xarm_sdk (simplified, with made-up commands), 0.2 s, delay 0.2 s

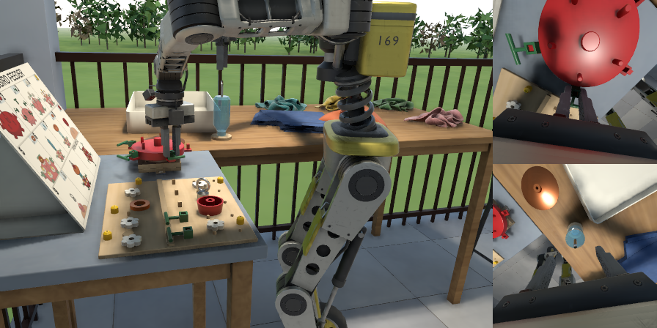R 368 -258 1047, 0 0 -100, 0 -100 0, 76. L 435 119 862, 0 0 -100, -76 -65 0, 15. Base. Camera 157 1058 1163, 9 -94 -32, -99 -10 3
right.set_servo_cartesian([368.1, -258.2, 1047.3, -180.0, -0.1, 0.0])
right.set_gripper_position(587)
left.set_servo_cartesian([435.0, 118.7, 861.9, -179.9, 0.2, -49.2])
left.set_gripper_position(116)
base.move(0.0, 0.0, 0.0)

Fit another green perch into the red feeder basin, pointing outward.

right.set_servo_cartesian([368.2, -258.0, 1047.2, -180.0, 0.0, 0.0])
left.set_servo_cartesian([435.2, 118.7, 858.4, -179.9, 0.1, -49.2])
left.set_gripper_position(224)
base.move(-0.1, 0.0, 0.0)
